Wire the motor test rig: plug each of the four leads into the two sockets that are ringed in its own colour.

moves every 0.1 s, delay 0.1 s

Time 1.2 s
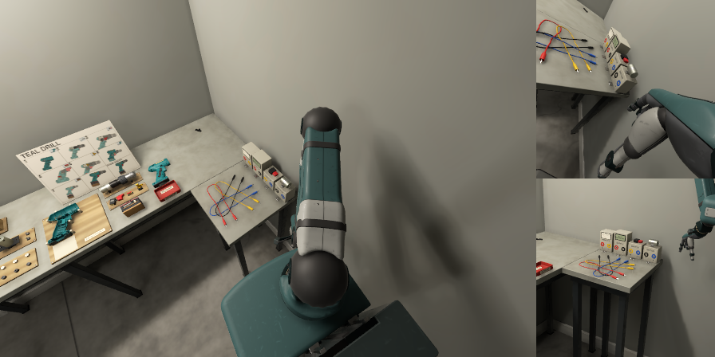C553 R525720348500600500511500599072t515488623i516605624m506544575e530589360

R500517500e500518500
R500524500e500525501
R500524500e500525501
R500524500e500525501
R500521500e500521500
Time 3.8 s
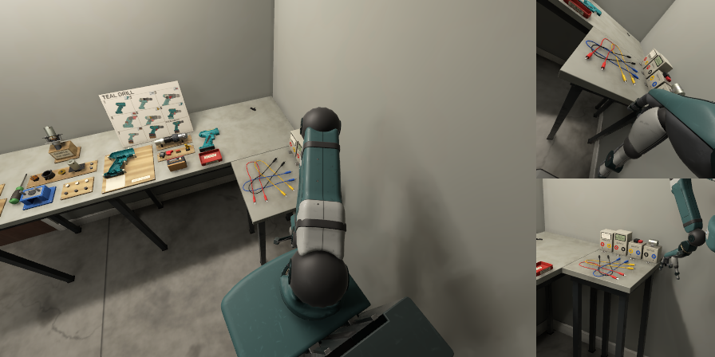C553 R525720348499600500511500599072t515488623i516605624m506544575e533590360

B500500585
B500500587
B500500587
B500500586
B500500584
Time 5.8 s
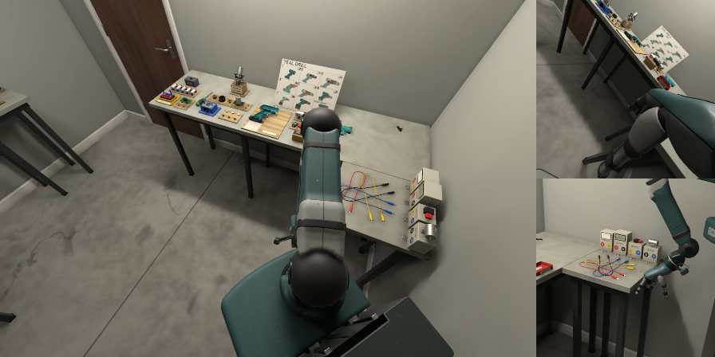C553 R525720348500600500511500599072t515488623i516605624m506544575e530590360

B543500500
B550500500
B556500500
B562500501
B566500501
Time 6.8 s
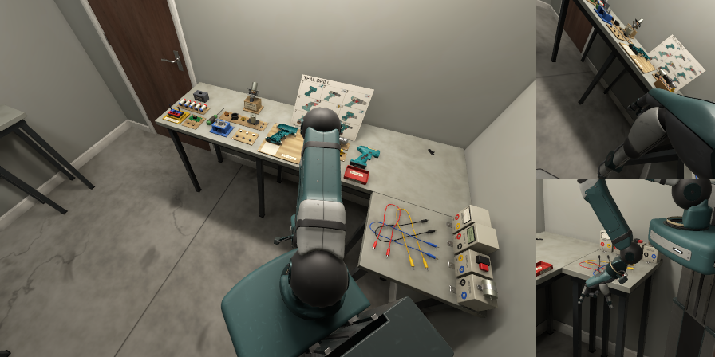C553 R525720348500600500511500599072t515488623i516605624m506544575e532590357

B572500500
B569500501
B566500501
B561500501
B554500500
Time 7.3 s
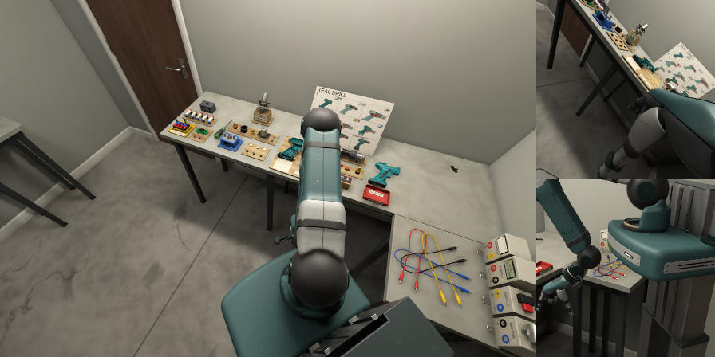C553 R525720348500600500511500599072t515488623i516605624m506544575e532590357

B547500500
B540500500
B533500500
B524500500
B514500500
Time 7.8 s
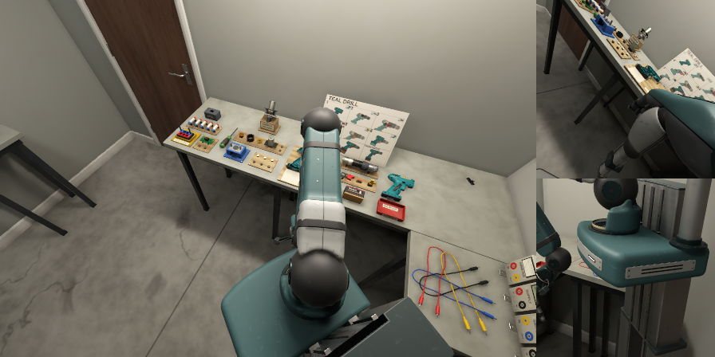C553 R525720347500600500511500599072t515488623i516605624m506544575e531590359

hold
B501500497
B502500492
B505500485
B507500479
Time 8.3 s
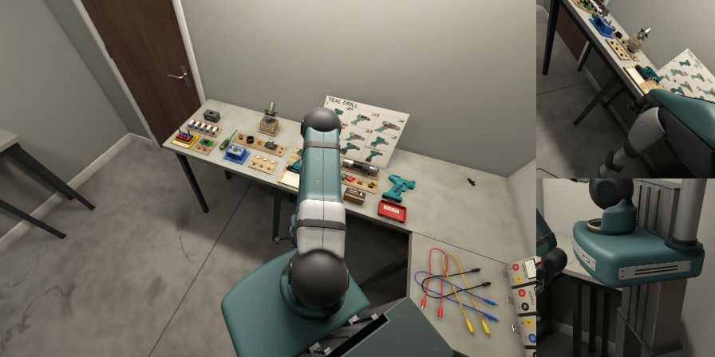C553 R525720348500600500511500599072t515488623i516605624m506544575e530590361

B509500473
B510500468
B512500463
B513500458
B515499452
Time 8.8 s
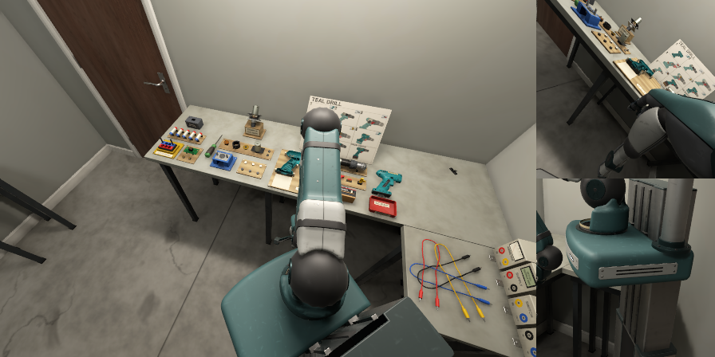C553 R525720348500600500511500599072t515488623i516605624m506544575e529590360

R501500500 B517499447
B519499443
B520499439
B521499434
B523499430
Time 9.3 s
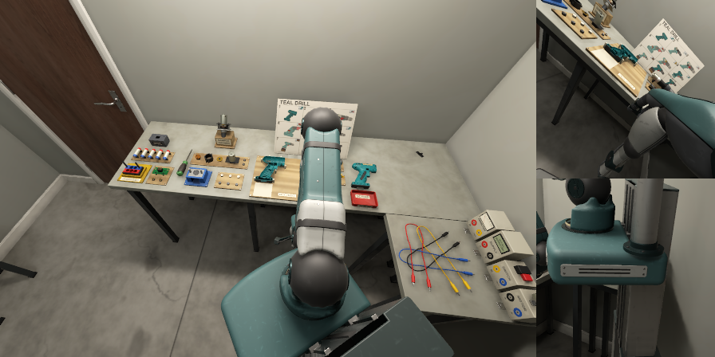C553 R525720348500600500511500599072t515488623i516605624m506544575e529590359

B524498426
B525498422
B526498420
R501500500 B527498418
B528498415
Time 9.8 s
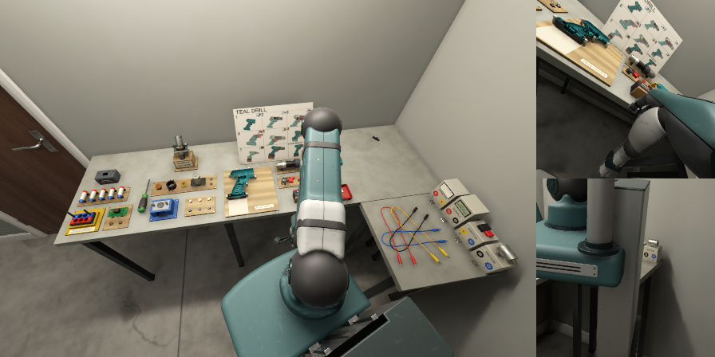C553 R525720348500600500511500599072t515488623i516605624m506544575e528590359

B528498414
B529497412
B529497410
B529497410
B529497411
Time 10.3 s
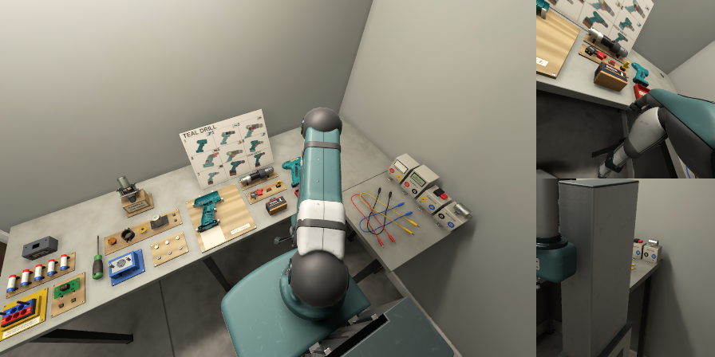C553 R525720348500600500511500599072t515488623i516605624m506544575e528590359

B529497410
B530497411
B530497411
B529497412
B528497413
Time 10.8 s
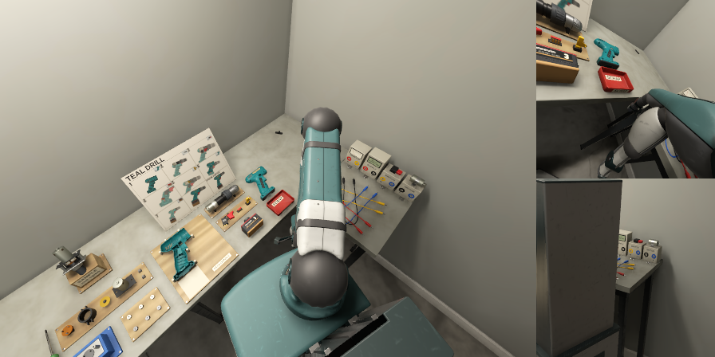C553 R525720348500600500511500599072t515488623i516605624m506544575e528590359

B528497415
B527497418
B526497420
B525497423
B524498427
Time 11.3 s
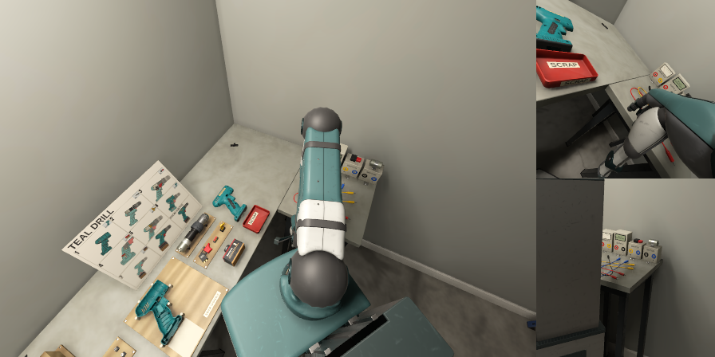C553 R525720348500600500511500599072t515488623i516605624m506544575e529590359

B523498431
B522498433
B520498436
B519498441
B517498445
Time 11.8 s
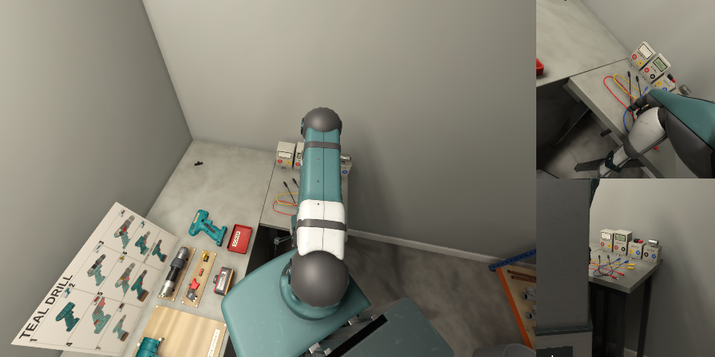C553 R525720348500600500511500599072t515488623i516605624m506544575e529590359

B516498450
B514498455
B513498461
R500500500 B511498466
B509498471
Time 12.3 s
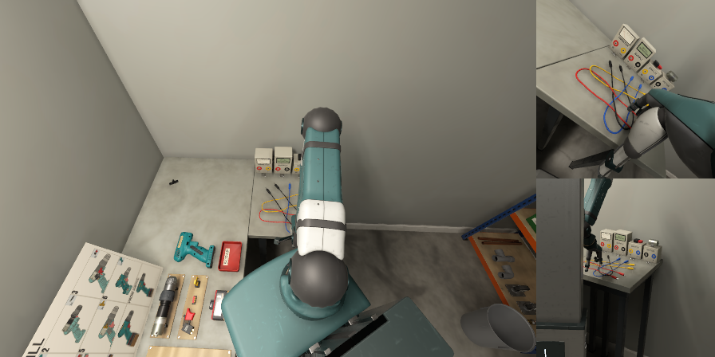C553 R525720348500600500511500599072t515488623i516605624m506544575e530590360

B507499477
B505499483
R499500499 B503499488
B501499492
hold
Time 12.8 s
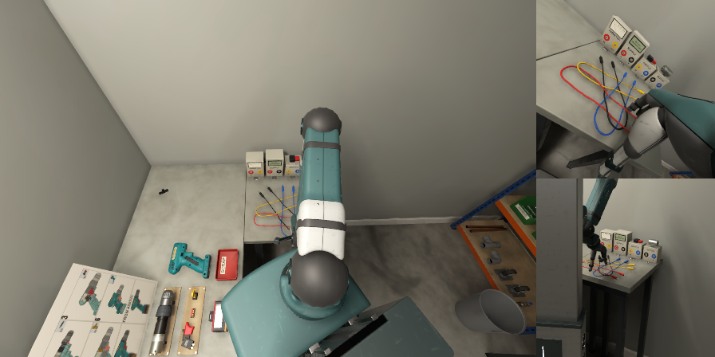C553 R525720348500600500511500599072t515488623i516605624m506544575e530590360

hold
hold
hold
hold
hold
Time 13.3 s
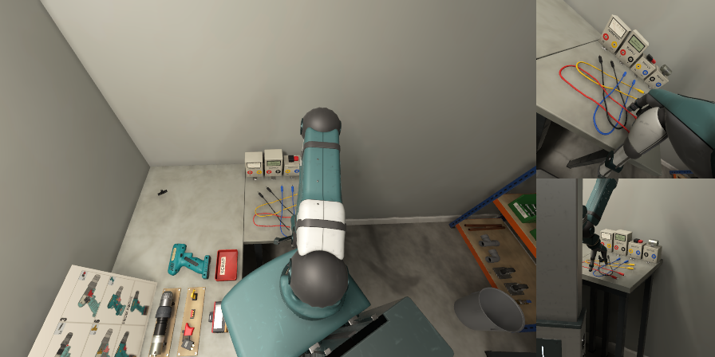C553 R525720348500600500511500599072t515488623i516605624m506544575e530590360

R501500501498504503500t500508502i500493502 B500500500
R502501502496509506500t500512501i500489501
R504501504492517511500t500512501i500488501
R505501506490523514500t500510498i500488495
R506501507488527515500t500509493i500488488
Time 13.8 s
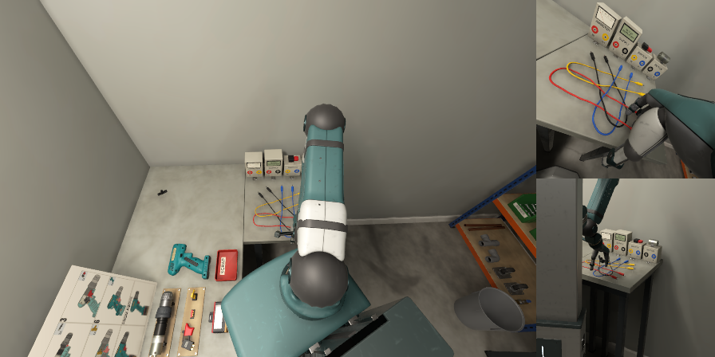C553 R525721348488599493527510596053t515500625i516593625m506544575e532587359

R506502506488528514500t500512485i500488483
R507501506487528513500t501511484i501490487
R507501506487529512500t501511489i501490494
R507501506487529511500t501512495i501490499
R506502506487529510500
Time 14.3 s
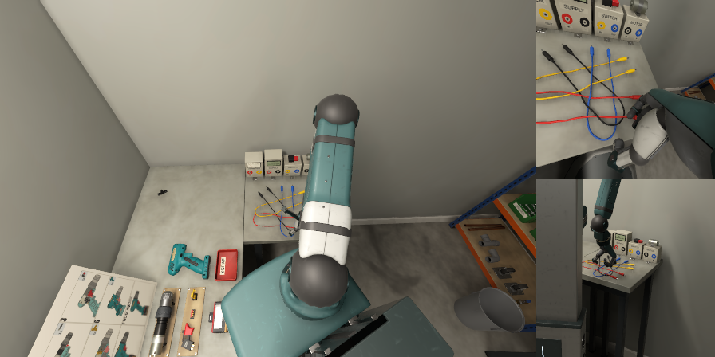C553 R527721351459590486564539566025t516518607i517573608m506544575e536577355

R506502506487530509500t501509499i501495500
R506501507487530507500t500500499i500499499
R506501507486530506500t499497500i500497499m500500497
R506501507485530505500t500499500i500497500m500500499
R506501507485530503500t500503500m500500501
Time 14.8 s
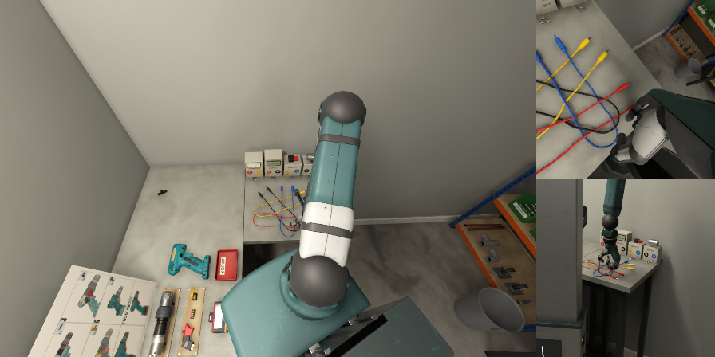C553 R529722355441581493579559515016t517524606i517566607m506544573e538574353

R505501507485530502500t501504500
R505502507484530500500t500501500m500500501
R504502507483529499500t500502499i500497499m500500498
R504501507483529497500t500500499i500499500m500500499
R504501508483528495500t500502499i500498499m500500498
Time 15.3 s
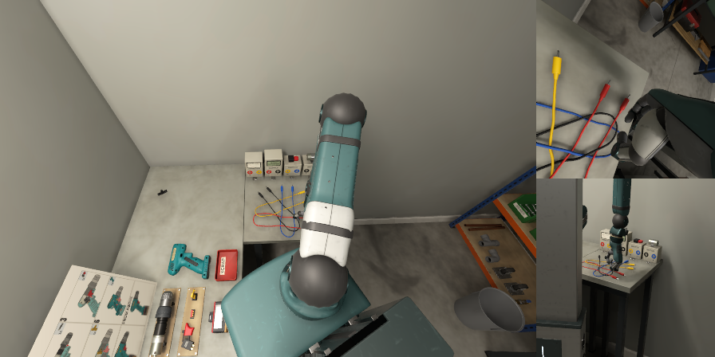C553 R532722359440580503571555457010t517528606i518563607m506543573e539576354

R504501508482528493500t501501501i500501501m500500501
R504502508481527492500i500501500
R504502508482526490500
R504502508482525488500i500501500
R504501508481525487500
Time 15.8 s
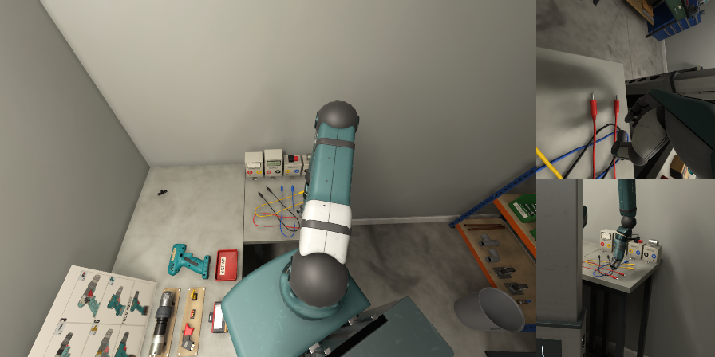C553 R535723363454589503545526414009t518529607i518564608m506543574e538583357

R505501508481523486500
R504502506485517488500
R503502504490511492500
R502501502495506496500
hold
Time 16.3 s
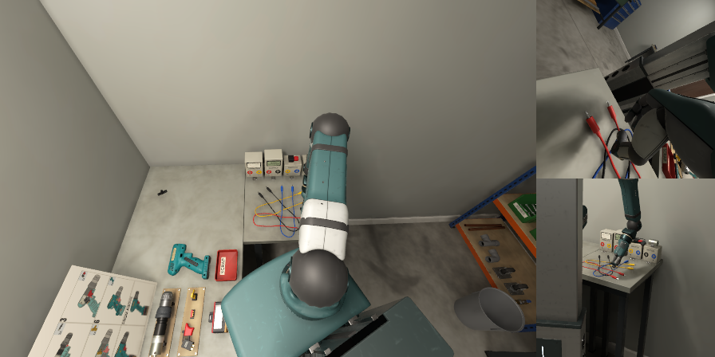C553 R537724366471595491518496402010t518529607i518565608m506543574e537594360

hold
hold
R505503505500501500500
R510508509500503500500
R513517511500503500500
R512523510501503500500
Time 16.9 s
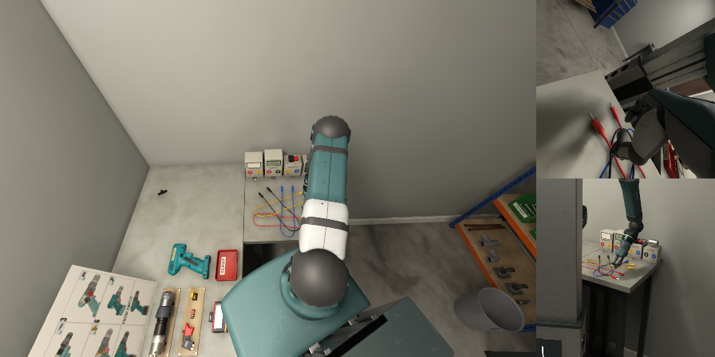C553 R540726368471595491515495401010t518529607i518565608m506543574e539597361

R507522506
R502517503
R500513501
R499509500
R500505500
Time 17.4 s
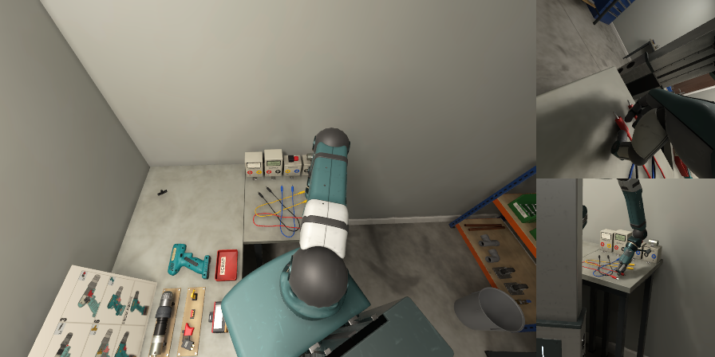C553 R543735371471595492513495401010t518529607i518565608m506543574e541608362

hold
hold
Rt500505500i500495500
hold
hold
Ri500495500
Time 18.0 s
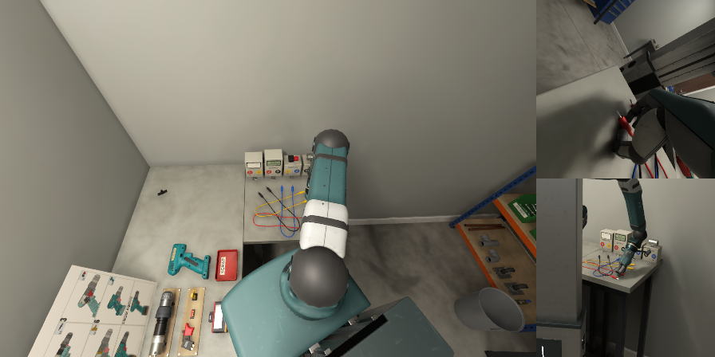C553 R543736371471595492512496401005t517533606i518561607m506543574e541608362

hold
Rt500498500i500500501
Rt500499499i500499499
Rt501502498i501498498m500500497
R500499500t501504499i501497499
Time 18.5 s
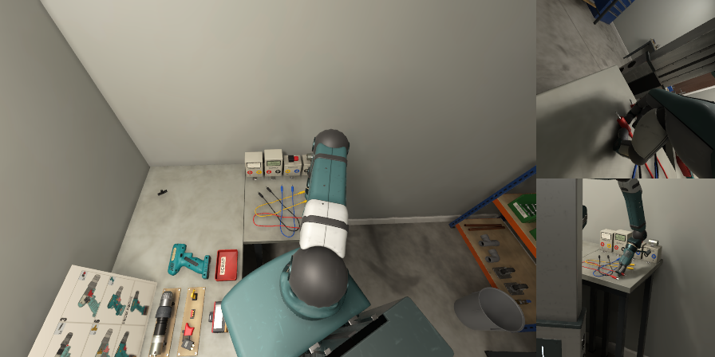C553 R543736371471595492512496401003t517533606i518559607m506543574e541608362

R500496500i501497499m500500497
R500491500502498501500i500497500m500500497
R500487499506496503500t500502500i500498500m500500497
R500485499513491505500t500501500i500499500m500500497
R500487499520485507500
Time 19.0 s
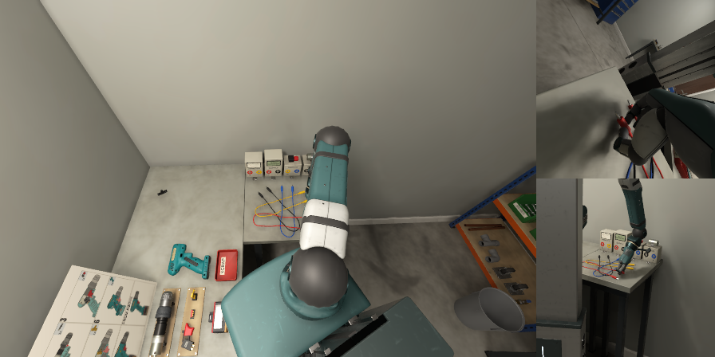C553 R543733370470595495515500401001t518534606i519557607m506544569e541604361

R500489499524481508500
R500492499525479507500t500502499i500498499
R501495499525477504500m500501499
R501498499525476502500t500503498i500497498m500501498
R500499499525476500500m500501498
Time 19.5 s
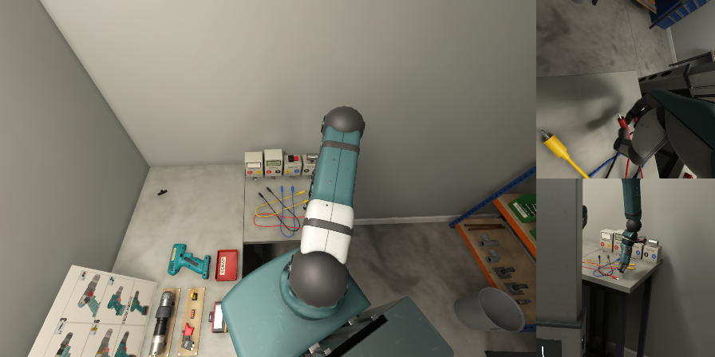C553 R542728371456588520543540419001t518534606i519558608m506544567e543586357

R500500500524475497500t500504498i501496498m500500498
R501500500523475495500m500500498
R501500500523475493500t500505498
R501500500522475491500
R501501500521475488500m500501499
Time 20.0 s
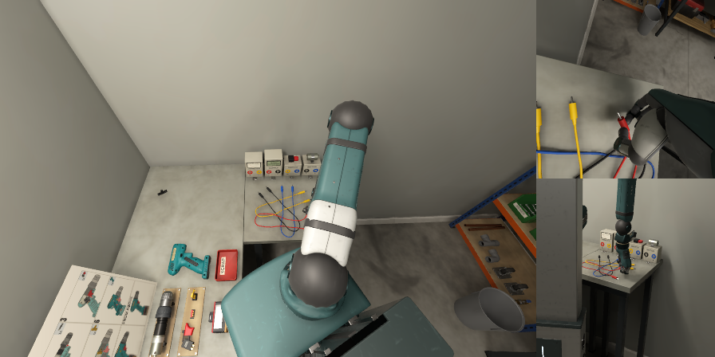C553 R542728371448579533572561468001t518534606i519557607m506545564e545581354

R501501500520476486500
R500501500520476484500
R500502500519477482500
R500503501518478481500
R501505501518479479500
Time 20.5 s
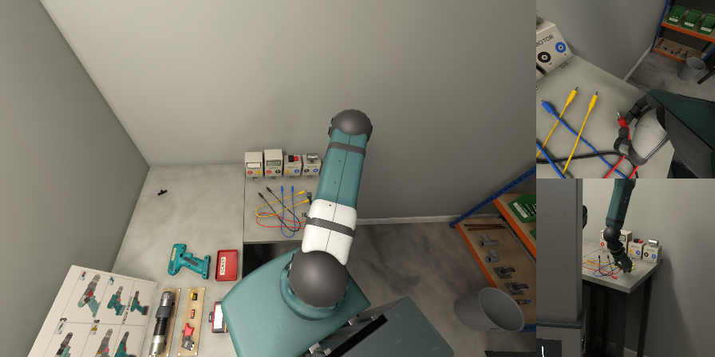C553 R543728371452579538588542523002t518535606i519557607m506546563e547590357

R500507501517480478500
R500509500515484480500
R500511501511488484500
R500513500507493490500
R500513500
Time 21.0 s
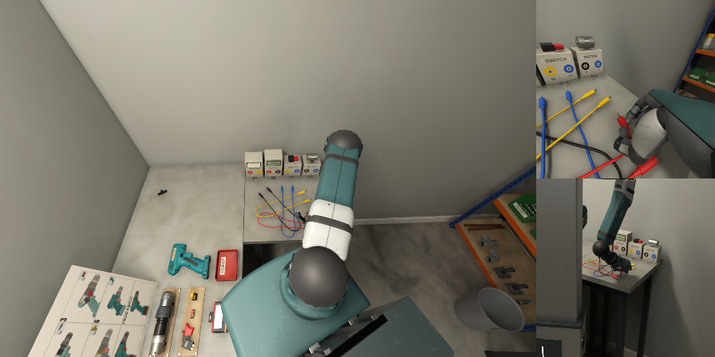C553 R544732372468583546583501556001t518535606i519557607m506546563e549608360

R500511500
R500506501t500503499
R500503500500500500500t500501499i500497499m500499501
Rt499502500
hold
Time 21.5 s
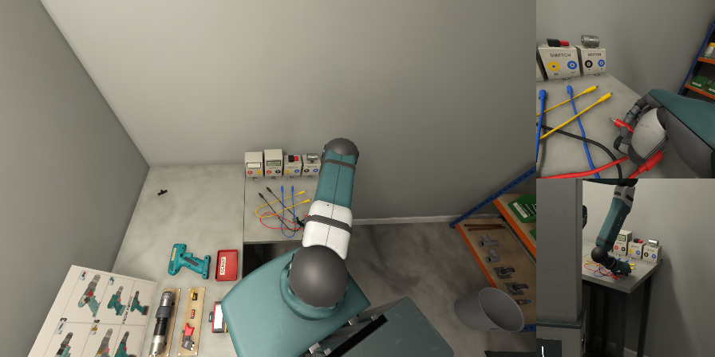C553 R544736372470582548581496558001t519535605i519557607m506545563e549614360

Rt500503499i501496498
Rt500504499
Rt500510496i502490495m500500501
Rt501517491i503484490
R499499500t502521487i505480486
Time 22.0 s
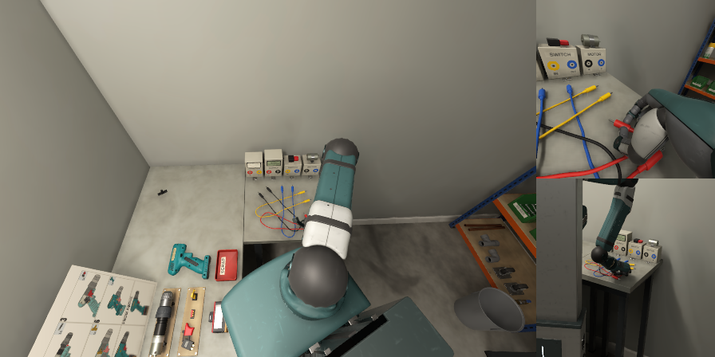C553 R544736372470583548581496558000t519535605i519557608m506545564e549614360

R499497501m500500499
R498491502t503521487i505479485
R496484503500500501500t502518489i504482488m500501498
R489475506500499504500t501514492i503486491m500501498
R481468512499499507500t501510495i502489494m500501498
